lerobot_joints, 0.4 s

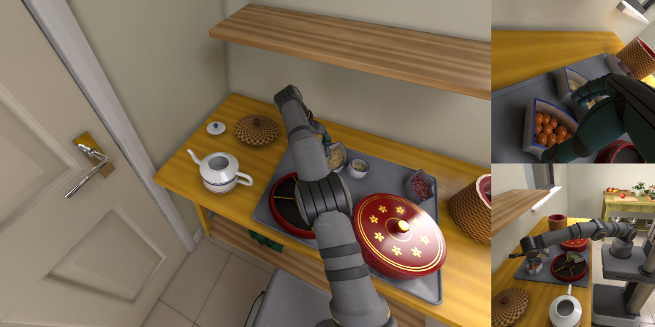R joints -42 64 -23 36 -17 85 108, 588 232 892, 13 4 -99, 31 -95 0, 74, tips 13 -4 104, 17 82 105, 3 83 105. Torso joints 473. Base. Camera 8 194 1439, 56 28 -78, 45 -89 0
{"j1.pos": -42.4, "j2.pos": 63.8, "j3.pos": -23.3, "j4.pos": 35.5, "j5.pos": -16.7, "j6.pos": 85.0, "j7.pos": 107.6, "grip.pos": 91, "thumb_x.pos": 12.6, "thumb_y.pos": -4.0, "thumb_z.pos": 104.1, "index_x.pos": 17.3, "index_y.pos": 81.8, "index_z.pos": 105.5, "middle_x.pos": 3.0, "middle_y.pos": 82.8, "middle_z.pos": 105.3, "t1.pos": 473.3, "forward.pos": 0.0, "left.pos": 0.0, "turn_left.pos": 0.0}

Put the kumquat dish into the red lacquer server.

{"j1.pos": -43.2, "j2.pos": 63.8, "j3.pos": -23.2, "j4.pos": 38.1, "j5.pos": -16.9, "j6.pos": 82.3, "j7.pos": 108.3, "grip.pos": 92, "thumb_x.pos": 12.6, "thumb_y.pos": -4.3, "thumb_z.pos": 104.2, "index_x.pos": 17.2, "index_y.pos": 81.9, "index_z.pos": 105.4, "middle_x.pos": 3.0, "middle_y.pos": 82.6, "middle_z.pos": 105.3, "t1.pos": 473.2, "forward.pos": 0.0, "left.pos": -0.1, "turn_left.pos": 0.0}
